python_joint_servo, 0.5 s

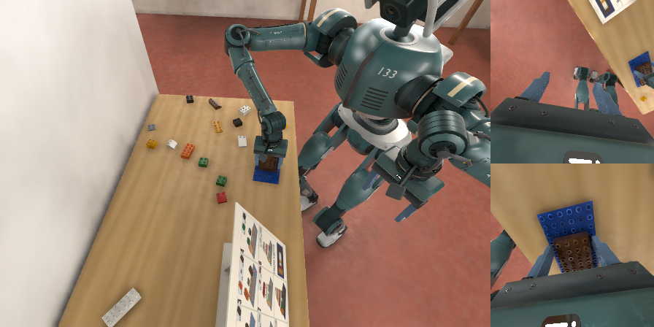R joints 93 26 -117 112 83 -66 39, 372 -80 33, 0 0 -100, 73 -68 0, 72. L joints 103 69 -75 118 108 -111 53, 357 298 304, 1 -1 -100, -1 -100 1, 82. Torso joints 326. Base. Camera 782 373 815, -34 -51 -79, -84 54 2
right.servo_j([1.622, 0.456, -2.034, 1.950, 1.445, -1.149, 0.686])
right.gripper.move(0.072)
left.servo_j([1.802, 1.198, -1.308, 2.062, 1.887, -1.937, 0.928])
left.gripper.move(0.082)
torso.move(0.326)
base.move(0.000, 0.000, 0.000)

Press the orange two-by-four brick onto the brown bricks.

right.servo_j([1.694, 0.589, -2.017, 1.875, 1.557, -1.185, 0.459])
left.servo_j([1.803, 1.197, -1.307, 2.061, 1.888, -1.939, 0.928])
torso.move(0.325)
